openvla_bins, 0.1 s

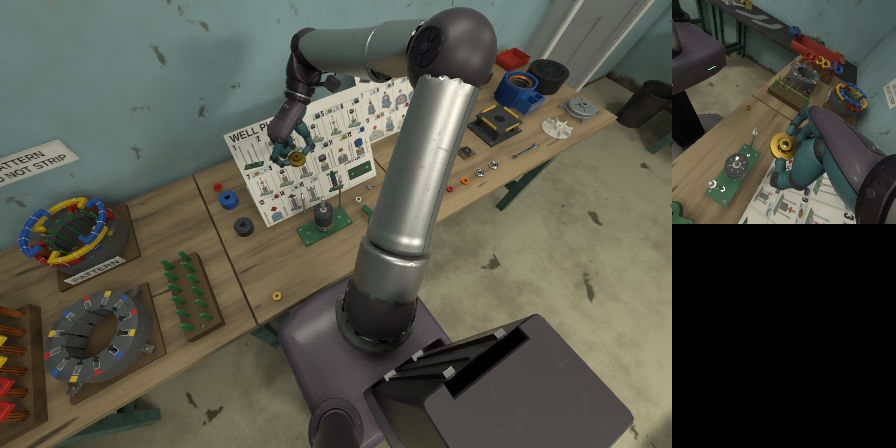R -95 -154 683, 18 66 73, -77 56 -32, 24, tips 16 20 106, 16 73 108, 6 45 63, -10 43 56, -22 42 51. Base. Head -31 60. Camera 779, 0 -50 -87

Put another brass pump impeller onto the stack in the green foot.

136 136 131 127 120 115 25 128 128 128 128 128 128 128 128 128 128 128 128 128 128 128 128 128 128 128 128
